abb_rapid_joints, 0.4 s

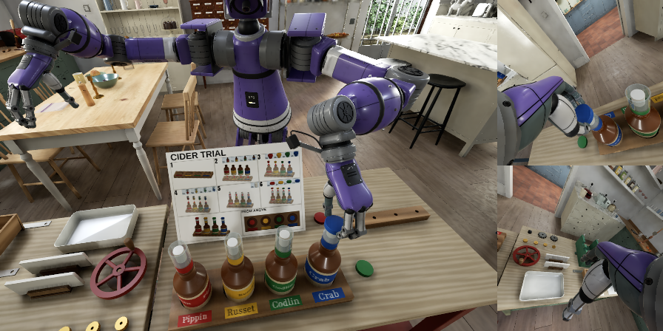R joints 106 73 -62 97 -104 81 -155, 516 -395 410, 0 0 -100, 100 -6 0, 96, tips 15 -12 123, 21 106 124, 4 106 125, -13 107 122. L joints 90 62 -72 104 46 -86 78, 537 337 248, -1 0 -100, -80 -60 1, 38, tips 15 -21 124, 24 -74 125, 6 -74 125, -10 -43 56. Torso joints 486. Base. Camera 871 262 643, -74 -26 -62, -30 95 -4
T_ROB_R: MoveAbsJ [105.7,72.9,-62.5,96.7,-104.2,81.2,-155.2], vmax, fine, tool0;
T_ROB_R: g_MoveTo 96.0;
T_ROB_R: Set_thumb [15.0,-12.0,123.1];
T_ROB_R: Set_index [21.1,105.7,124.2];
T_ROB_R: Set_middle [4.0,106.3,125.3];
T_ROB_R: Set_ring [-12.5,106.7,121.6];
T_ROB_L: MoveAbsJ [90.0,61.7,-72.0,104.4,46.0,-85.6,77.8], vmax, fine, tool0;
T_ROB_L: g_MoveTo 38.1;
T_ROB_L: Set_thumb [15.5,-20.7,124.5];
T_ROB_L: Set_index [24.2,-73.7,125.3];
T_ROB_L: Set_middle [6.2,-74.0,125.0];
T_ROB_L: Set_ring [-10.0,-42.6,55.8];
Set_torso [486.1];
Set_base [0.0,0.0,0.0];

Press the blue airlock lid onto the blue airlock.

T_ROB_R: Set_thumb [14.9,-12.0,123.1];
T_ROB_L: MoveAbsJ [89.5,61.7,-72.2,104.4,45.6,-85.3,78.1], vmax, fine, tool0;
T_ROB_L: g_MoveTo 23.0;
T_ROB_L: Set_thumb [17.8,-46.4,116.9];
T_ROB_L: Set_index [22.5,-61.1,122.9];
T_ROB_L: Set_middle [6.1,-62.3,121.6];
T_ROB_L: Set_ring [-9.9,-42.6,55.7];
